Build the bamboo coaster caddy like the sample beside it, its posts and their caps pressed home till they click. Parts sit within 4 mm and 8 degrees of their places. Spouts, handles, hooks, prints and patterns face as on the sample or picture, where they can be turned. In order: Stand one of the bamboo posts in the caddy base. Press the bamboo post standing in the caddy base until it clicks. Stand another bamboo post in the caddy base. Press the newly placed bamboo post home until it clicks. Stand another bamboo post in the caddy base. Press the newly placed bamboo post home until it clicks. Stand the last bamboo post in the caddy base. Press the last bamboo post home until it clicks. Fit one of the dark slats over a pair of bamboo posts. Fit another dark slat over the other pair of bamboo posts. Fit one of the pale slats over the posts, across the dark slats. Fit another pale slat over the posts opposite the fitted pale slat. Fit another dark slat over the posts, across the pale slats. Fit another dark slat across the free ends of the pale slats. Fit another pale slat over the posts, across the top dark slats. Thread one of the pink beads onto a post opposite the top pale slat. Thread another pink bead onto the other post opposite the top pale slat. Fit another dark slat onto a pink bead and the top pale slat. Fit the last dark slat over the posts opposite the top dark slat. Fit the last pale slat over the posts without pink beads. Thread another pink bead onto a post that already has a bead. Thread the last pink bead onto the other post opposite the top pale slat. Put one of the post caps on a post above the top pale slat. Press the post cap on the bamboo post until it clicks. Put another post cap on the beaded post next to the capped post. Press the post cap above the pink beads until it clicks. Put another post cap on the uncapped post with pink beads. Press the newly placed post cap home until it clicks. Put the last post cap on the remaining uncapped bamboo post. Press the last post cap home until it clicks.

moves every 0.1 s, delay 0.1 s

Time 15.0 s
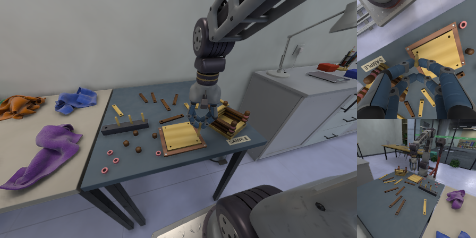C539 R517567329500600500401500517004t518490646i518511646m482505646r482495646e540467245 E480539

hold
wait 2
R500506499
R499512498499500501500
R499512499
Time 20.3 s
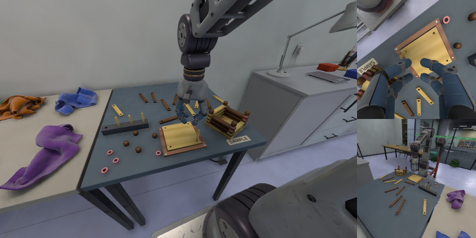C539 R506565333500600499404500529020t518482647i518518646m482518646r482482646e539467251 E480539

R452497521500515501500
R452498521500516501500
R453498521500516501500
R453498521500515500500
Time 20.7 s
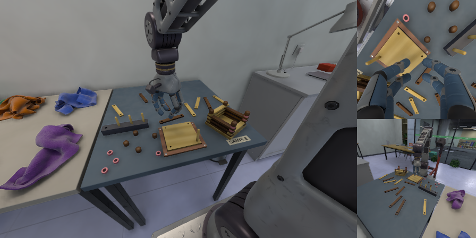C539 R485564342500600499414500551024t518480647i518520646m482520646r482480646e532467266 E480539

R453498521501515500500
R457499519501514501500
R464501515500512501500
R478507509500509501500
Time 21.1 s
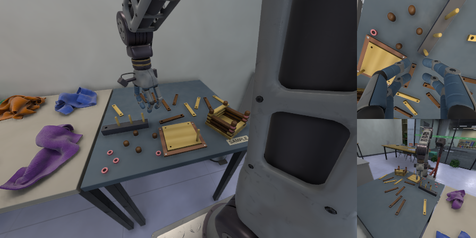C539 R466563351500600500427500568024t518480647i518520646m482520646r482480646e521469279 E480539

R491511504500506501500
R498507501
hold
R501500500501500500500
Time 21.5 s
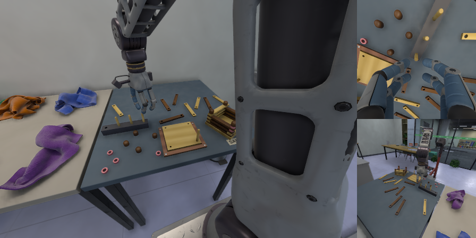C539 R461566352499600499432500573025t518480647i518520646m482520646r482480646e517471283 E480539

hold
R500500500500500500500
hold
hold
R500508499t500504500i500498500m500497500r500503500
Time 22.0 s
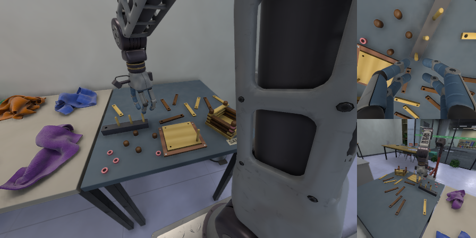C539 R461566352500600500432500573025t518480647i518520646m482520646r482480646e517471283 E480539

R500516499t500505500i500496500m500495500r500505500
R500517500t500505500
R500512500t500505500i500496500m500495500r500505500
R500508500t500505500i500496500m500495500r500505500
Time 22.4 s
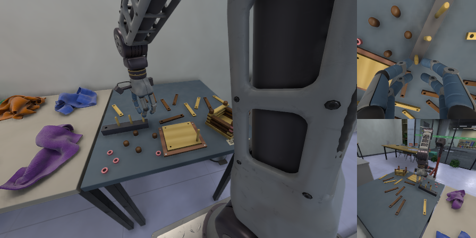C539 R461572352500600500432500573015t518486647i518517646m482516646r482484646e515472285 E480539

R500505500t500505500i500496500m500495500r500505500
Rt500505500i500496500m500495500r500505500
Rt500505500i500496500m500495500r500505500
Rt500500499i500501500m500495500r500505500
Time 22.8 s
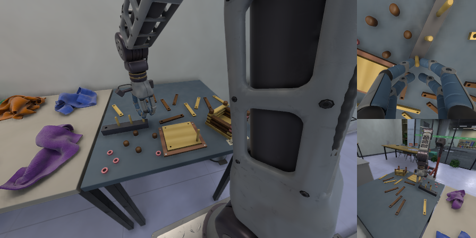C539 R461574352500600500432500573007t518490647i518514646m482511647r482489647e515472285 E480539

Rt500499500m500495500r500505500
Rt500502499i500498499m500499499r500501499
Rt500507498i500491497m500494497r500506497
Rt500511496i500486495m500489494r500511494
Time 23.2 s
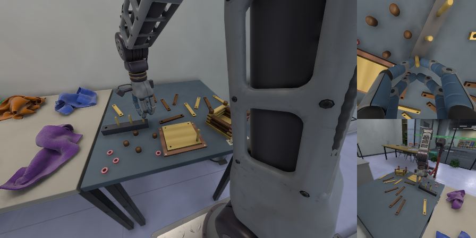C539 R461574352500600500432500573006t518491647i518514646m482507646r482493646e515472285 E480539

Rt500511495i500484493m500487493r500513493
Ri500484494
Rm500488494r500512494
hold
hold
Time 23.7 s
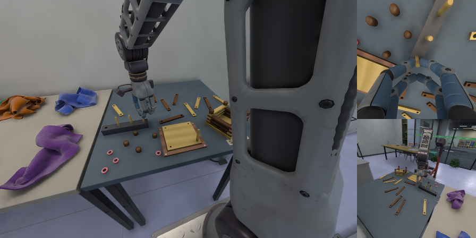C539 R461574352500600500432500573004t518492646i518513646m482506645r482494645e515472285 E480539

R500494500
R501486500
R502475500
R506470500
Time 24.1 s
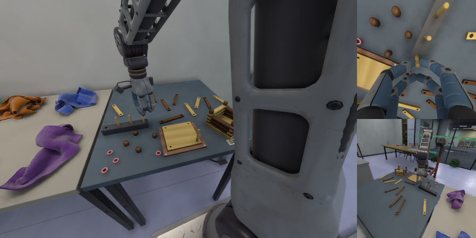C539 R462569352500600500432500573004t518492646i518513646m482506645r482494645e516472284 E480539

R520476501
R536488501
R546496501
R549500501
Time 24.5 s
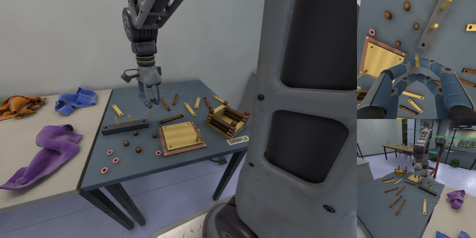C539 R473561353499600500432500573004t518492646i518513646m482506645r482494645e522469279 E480539

R549502501
R549502501
R550502501
R549502501
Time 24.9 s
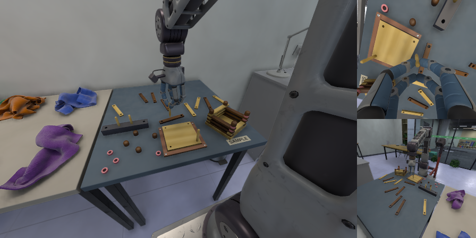C539 R494562353499600500432499573004t518492646i518513646m482506645r482494645e530467272 E480539

R544504501
R536505501
R522509501
R508511501
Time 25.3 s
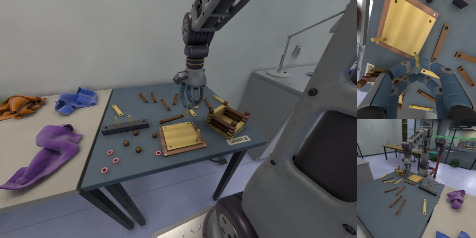C539 R512564354499600500432499573004t518492646i518513646m482506645r482494645e534467268 E480539

R501508500
hold
hold
hold
hold
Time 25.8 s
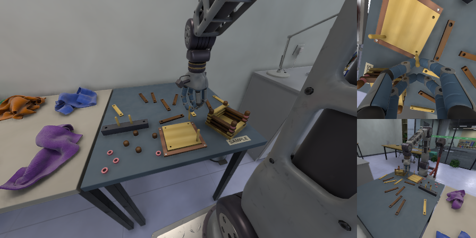C539 R513566354499600500432500573004t518492646i518513646m482506645r482494645e534467269 E480539

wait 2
R499507499
R497513498
R498513498
R499509499
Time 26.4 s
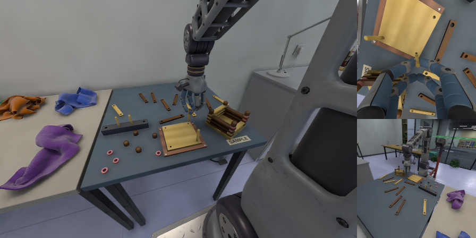C539 R512570353500600500432500574004t518492646i518513646m482506645r482494645e533467270 E480539

R500508500
R500507500
R500505499
hold
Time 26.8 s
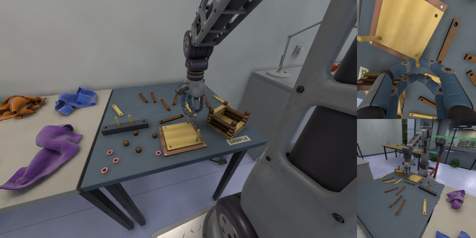C539 R512573353500600500432500573004t518492646i518513646m482506645r482494645e533467272 E480539

R500500500
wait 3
Rt500505498i500492497m500494498r500506498
Rt500499500i500499500m500499500r500501500
Ri500501500m500501500r500499500
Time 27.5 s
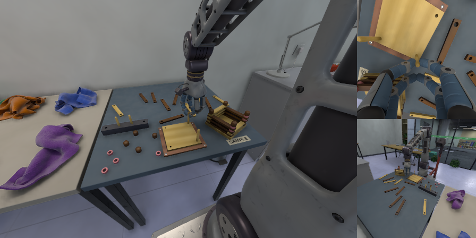C539 R512573353500600500432500573004t518492646i518513646m482506645r482494645e533467272 E480539

hold
Rt500500499i500501499m500501499r500499499
Rt500499500i500501500
Rt500495500i500505500m500505500r500495500
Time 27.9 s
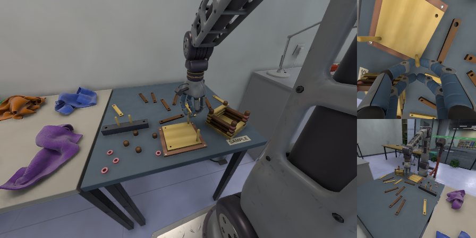C539 R512573353500600500432500573008t518491647i518514647m482507645r482493645e533467272 E480539

Rt500492500i500507500m500508501r500492501
Rt500494500i500505500m500508501r500492501
Ri500502500r500494501
Ri500499500m500503501
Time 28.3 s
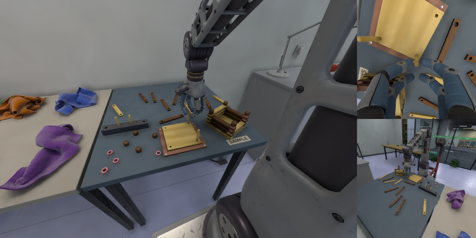C539 R512573353500600500432500573020t518484646i518520646m482514646r482486646e533467272 E480539

Ri500498500
Ri500497500
hold
hold
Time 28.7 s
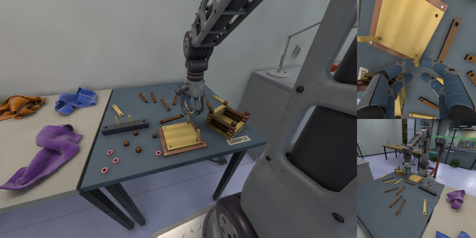C539 R512573353500600500432500573020t518483647i518519646m482517647r482483646e533467272 E480539

hold
hold
hold
hold
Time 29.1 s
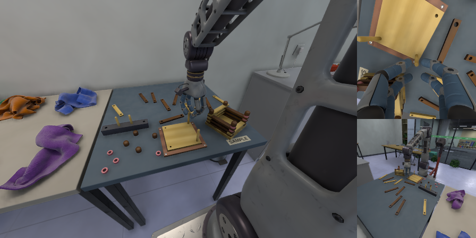C539 R512573353500600500432500573018t518483647i518517646m482517647r482483646e533467272 E480539

R500489500t500503500i500497500m500496500r500503500
R500480500t500505500i500495500m500495500r500504500
R500484500t500505500m500494500r500504500
R500494500t500505500i500495500m500494500r500504500
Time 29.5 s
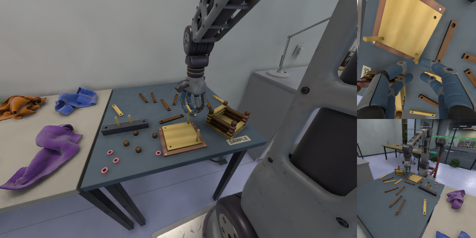C539 R512569353499600500432500573014t518486647i518515647m482514647r482485646e533467270 E480539

Rt500505500i500495500m500494500r500504500
R500501500t500505500i500495500m500494500r500504500
R500503500t500505500i500495500m500495500r500505500
R500503500t500504500i500495500r500505500
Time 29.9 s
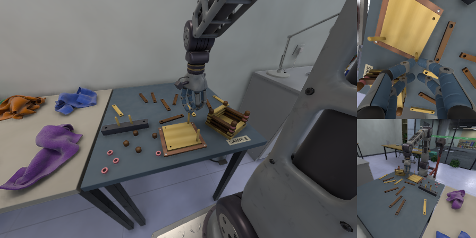C539 R512567353499600500432500573002t518492647i518509647m482508647r482490646e533467269 E480539

R500505500i500496500r500505500
R500506500t500504498i500493497m500492497r500506498
R500508500t500507497i500490496m500488495r500509496
R500510500
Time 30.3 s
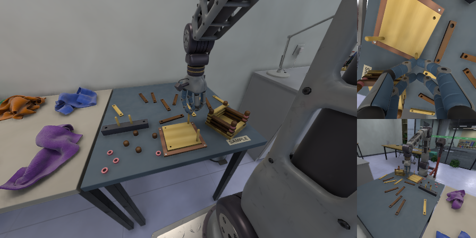C539 R512569353499600500432499573000t518494647i518507647m482505647r482493647e533467270 E480539

R500512500i500491496
R500515499
R501515499
hold
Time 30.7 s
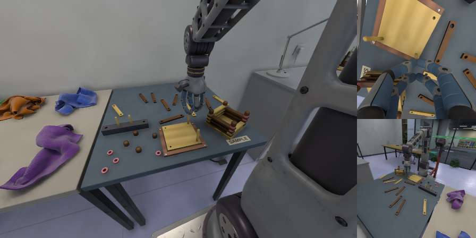C539 R512570353498600500432499573000t518496645i518508646m482504647r482493647e533467271 E480539

hold
hold
R500499500t500503499i500491497m500493496r500506496
R498487500t500494501i500499499m500502498r500499498
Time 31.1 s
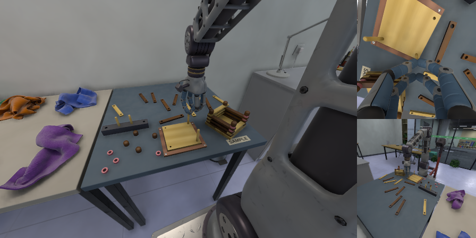C539 R518572360498600499432499573000t519497645i518508646m482504647r482493647e539470277 E480539

R489486499t500486501i500510500m500512499r500490499
R478491499t500485501i500513501m500515500r500488501
R463496498m500513501r500489501
R452497497i500507501
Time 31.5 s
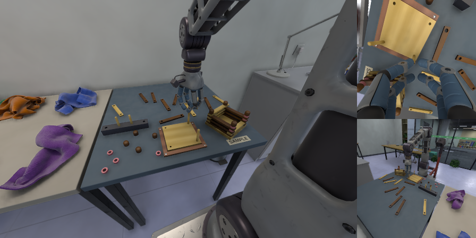C539 R507565353499600500432500573013t519485646i518513646m482513646r482486646e533467269 E480539

R447497496
R446497496
R445497497
R446498497
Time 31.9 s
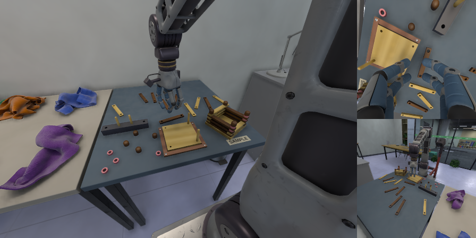C539 R485564351500600500432500573024t519480647i518520647m482520647r482480646e528468274 E480539

R446498497
R447498497
R451499497
R458501497
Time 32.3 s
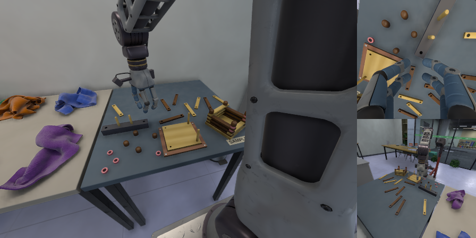C539 R461563350500600500432500573024t519480647i518520647m482520647r482480646e518470280 E480539

R474506498
R489511499
R497508500
hold
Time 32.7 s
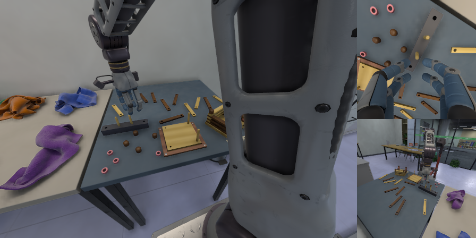C539 R449565349500600500432500573024t519480647i518520647m482520647r482480646e511473284 E480539

hold
hold
hold
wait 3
R500508500t500502500i500498500m500498500r500501500
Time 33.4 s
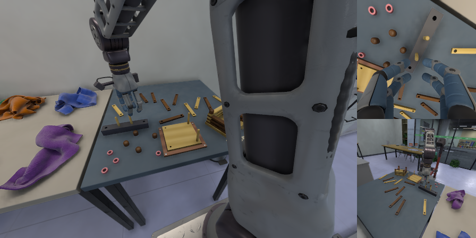C539 R449566349500600500432500573024t519480647i518520647m482520647r482480646e511473284 E480539

R500516500t500505500i500495500m500495500r500505500
R500517500t500505500
R500513500t500505500i500495500m500495500r500505500
R500509500t500505500i500495500m500495500r500505500
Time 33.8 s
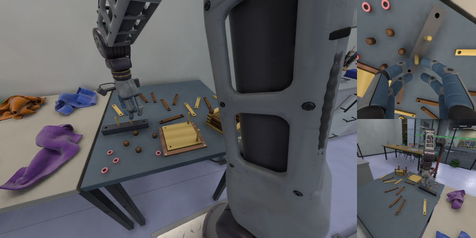C539 R449572349500600500432500573015t519485647i518516647m482515647r482484646e510474286 E480539

R500505500t500505500i500495500m500495500r500505500
Rt500505500i500495500m500495500r500505500
Rt500505500i500495500m500495500r500505500
Rt500500499i500500499m500495500r500505500
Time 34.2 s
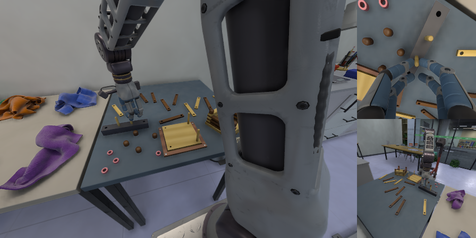C539 R449573349500600500432500573007t519490647i518512647m482510647r482490647e509474286 E480539

Ri500500499m500495500r500505500
Rt500502499i500497499m500498500r500503500
Rt500507498i500491497m500495497r500505497
R500499500t500511497i500486495m500489494r500510495
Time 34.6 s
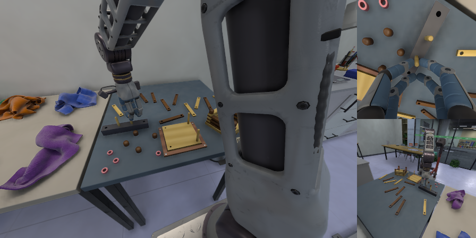C539 R449574349500600500432500573007t519490647i518513647m482507647r482493647e509474286 E480539

R500494500t500512495i500482493m500486492r500513493
R500487500
R501477500
R505470500
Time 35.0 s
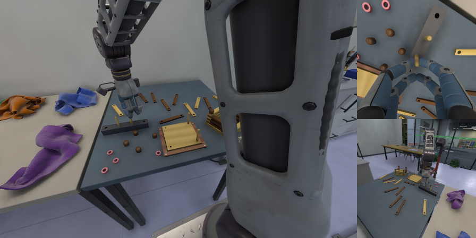C539 R449568349500600500432500573004t519491647i518511647m482505645r482494646e511473285 E480539

R519476499
R533487498
R543496497
R547501497
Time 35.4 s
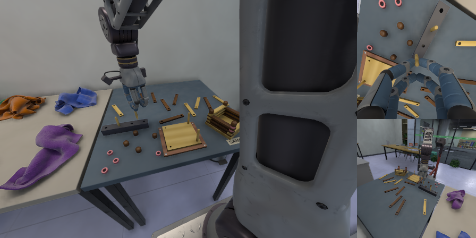C539 R462561348499600500432500573004t519491647i518511647m482505645r482494646e519470279 E480539

R548503497
R547503497
R542504498
R535506498
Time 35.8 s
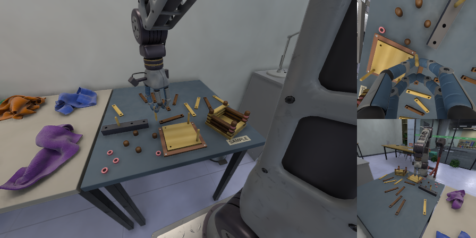C539 R480562347499600500432499573004t519491647i518511647m482505645r482494646e527468273 E480539

R521509499
R508510500
R501507500
hold
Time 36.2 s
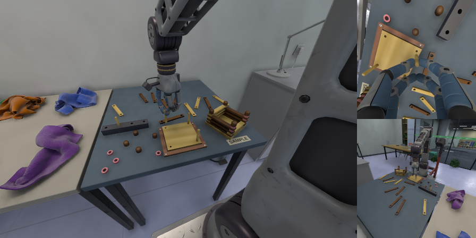C539 R487566347499600500432500573004t519491647i518511647m482505645r482494646e530467270 E480539

hold
hold
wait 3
R497507498
R496513497
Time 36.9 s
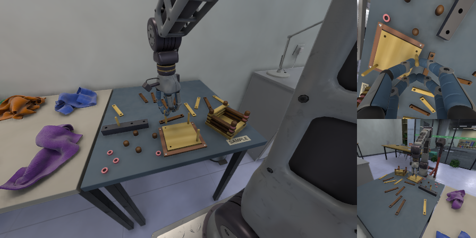C539 R487566347499600500432500573004t519491647i518511647m482505645r482494646e529467270 E480539

R497512497
R499509499
R500508500
R500508500
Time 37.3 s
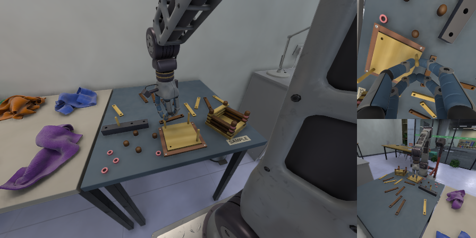C539 R486572346500600500432500573004t519491647i518511647m482505645r482494646e528468272 E480539

hold
hold
R500500500
hold
Rt500508497i500487495m500491496r500509496
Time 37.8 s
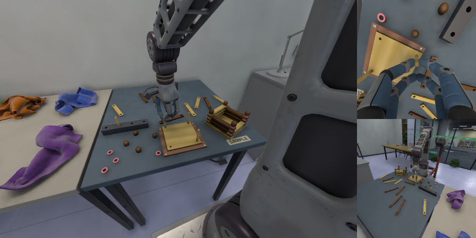C539 R486573346500600500432500573004t519491647i518511647m482505645r482494646e528468272 E480539

Rt500503499i500495499m500497499r500503499
Rt500499500i500501500m500501500r500499500
hold
Rt500499500r500499500
Ri500501500m500501500
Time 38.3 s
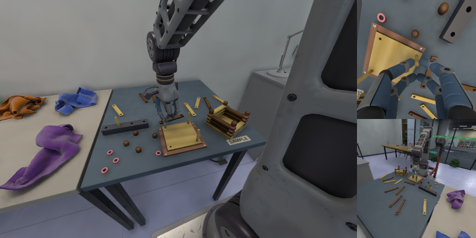C539 R486573346500600500432500573008t519489647i518513648m482507646r482492646e528468272 E480539

Rt500497500i500503500m500503500r500497500
Rt500493499i500507499m500508500r500493500
Ri500505499m500509500r500492500
Ri500502499
Rt500499500m500504501r500496501
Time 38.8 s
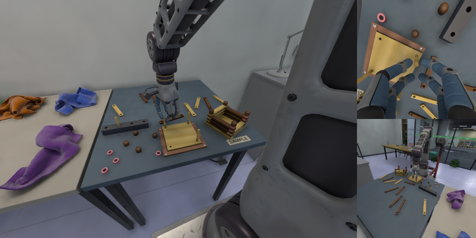C539 R486573346500600500432500573019t519483646i518518647m482514646r482486646e528468272 E480539

hold
hold
hold
hold
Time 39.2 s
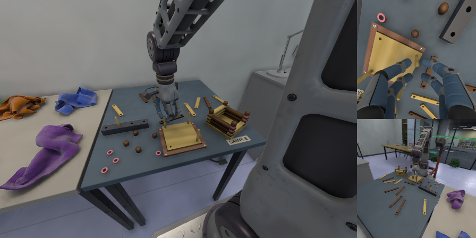C539 R486573346500600500432500573019t519483647i518518646m482517647r482483647e528468272 E480539

hold
hold
hold
hold
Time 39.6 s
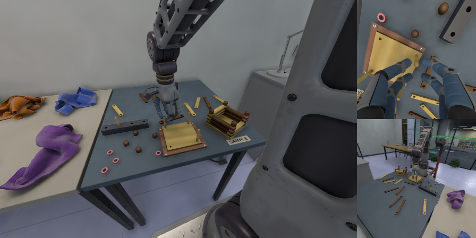C539 R486573346500600500432500573019t519483647i518518646m482517647r482483647e528468272 E480539

hold
hold
R500490500t500502500i500498500m500497500r500503500
R500481500t500505500i500495500m500495500r500506500
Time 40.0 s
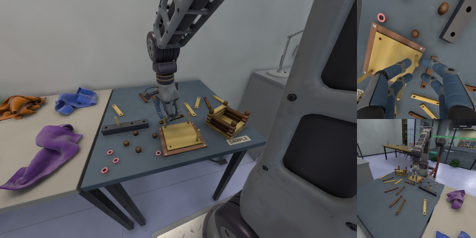C539 R486573346500600500432500573019t519483647i518518646m482517647r482483647e528468272 E480539

R500484500m500495500
R500494501t500505500i500495500m500494500r500506500
Rt500505500i500495500m500494500r500506500
R500502500t500505500i500495500m500494500r500506500
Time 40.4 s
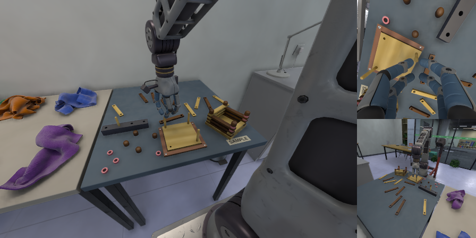C539 R486567346499600500432500573010t519488647i518513647m482512647r482489647e529467270 E480539

R500503500t500505500i500495500m500494500r500506500
R500503500t500505500i500495500
R500504500i500495500r500503499
R500506500t500508496i500488494m500485493r500515493
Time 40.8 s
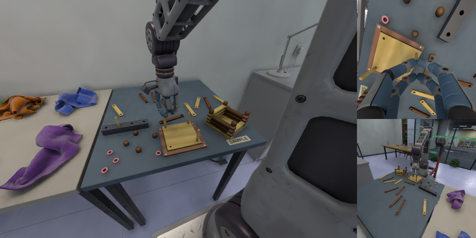C539 R486568346500600500432500573000t519494647i518508647m482507648r482493648e529467271 E480539

R500508500t500514493i500480489m500477488r500523488
R501510500t500509496i500487494m500485493r500516493
R501513499t500505498i500491497m500489495r500511495
R500515499
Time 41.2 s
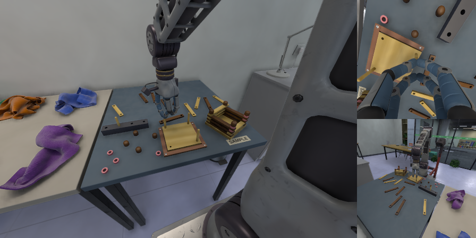C539 R486569346499600500432499573000t519496646i518507646m482506647r482495647e529467271 E480539

R500515500
hold
hold
R501500499t500504499i500491497m500489495
